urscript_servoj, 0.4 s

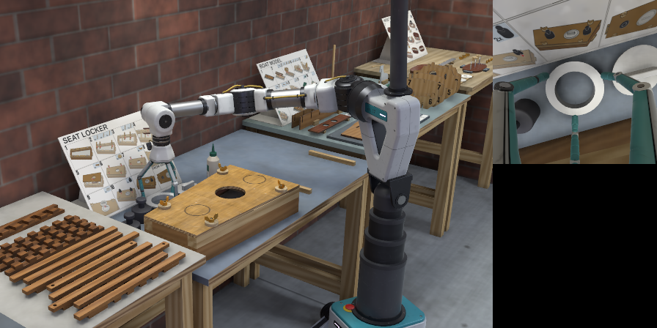R joints 82 44 -71 57 -104 92 26, 687 -355 21, 0 0 -100, -96 27 0, 120, tips 0 -66 199, 58 33 200, -58 34 199. Torso joints 281. Base. Camera 1268 1604 971, -38 -84 -37, -91 41 1
servoj([1.4251, 0.7717, -1.2307, 0.9870, -1.8140, 1.6112, 0.4508])
rq_move(80)
set_thumb([0.000, -0.066, 0.199])
set_index([0.058, 0.033, 0.200])
set_middle([-0.058, 0.034, 0.199])
set_torso([0.281])
set_base([0.000, 0.000, 0.0000])

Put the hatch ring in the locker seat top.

servoj([1.4589, 0.7762, -1.2261, 0.9970, -1.8089, 1.6501, 0.4555])
rq_move(105)
set_thumb([0.000, -0.049, 0.199])
set_index([0.039, 0.022, 0.200])
set_middle([-0.038, 0.021, 0.199])
set_base([0.000, 0.000, 0.0001])
